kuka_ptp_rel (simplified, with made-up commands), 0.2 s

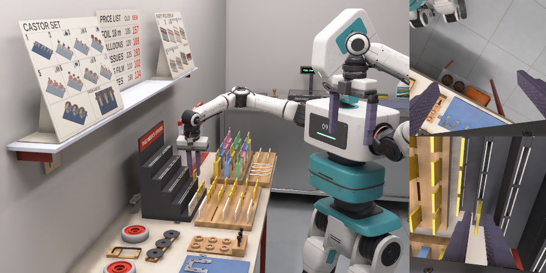R joints 109 59 -118 82 -84 91 -30, 472 -452 108, -13 -16 -98, 78 -63 0, 22. L joints 163 49 -122 93 -44 115 -138, 330 300 444, 0 0 -100, 0 100 0, 128. Torso joints 384. Base. Camera 1277 1258 807, -43 -86 -27, -89 45 -1

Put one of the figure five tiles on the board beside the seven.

; hold
